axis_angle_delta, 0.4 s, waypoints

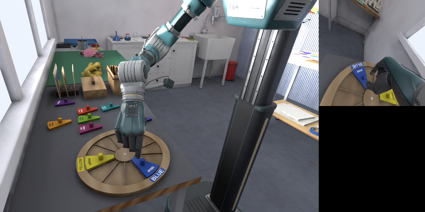R 431 60 67, -6 4 -100, 43 90 1, 11, tips 15 29 124, 15 66 125, 7 43 70, -10 40 61, -21 39 55. Base. Camera 573 451 425, -40 -79 -46, -90 42 6

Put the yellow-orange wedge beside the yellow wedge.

position: 7.7 -12.1 1.1; rotation: -0.08 -0.03 -1.00 24.3; gripper: 1.2; thumb: 0.0 -0.1 0.0; index: 0.0 0.0 0.0; middle: -0.1 0.0 0.3; ring: 0.0 0.1 0.5; little: 0.0 0.0 0.4
base: 0.0 0.0 0.0
